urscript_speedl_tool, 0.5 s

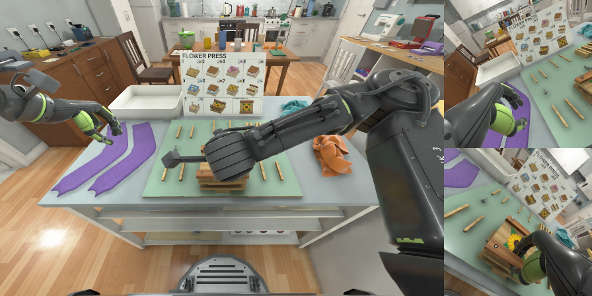R 1 368 255, 3 100 1, -1 -1 100, 19, tips 15 27 125, 24 62 126, 7 61 126, -10 42 56, -22 42 51. L -309 277 314, 27 96 0, 1 0 -100, 24, tips 15 -28 124, 24 -67 125, 6 -67 125, -10 -40 67, -22 -39 60. Base. Head 0 46. Camera 1257, 0 72 70, 100 0 0

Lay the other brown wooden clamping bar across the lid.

speedl(in_tool([0.001, 0.001, 0.029, 0.00, 0.00, 0.00]), a=5) # right
rq_move(244) # right
set_thumb([0.000, -0.006, 0.002]) # right
set_index([0.002, 0.006, 0.001]) # right
set_middle([0.000, 0.002, 0.000]) # right
set_ring([0.000, 0.000, 0.000]) # right
set_little([0.000, 0.000, 0.000]) # right
speedl(in_tool([0.000, 0.000, 0.000, 0.00, 0.00, 0.00]), a=5) # left
rq_move(192) # left
set_thumb([0.000, 0.000, 0.000]) # left
set_index([0.000, 0.000, 0.000]) # left
set_middle([0.000, 0.000, 0.000]) # left
set_ring([0.000, 0.000, 0.000]) # left
set_little([0.000, 0.000, 0.000]) # left
set_base([0.000, 0.000, 0.000])
set_head([0.00, 0.00])
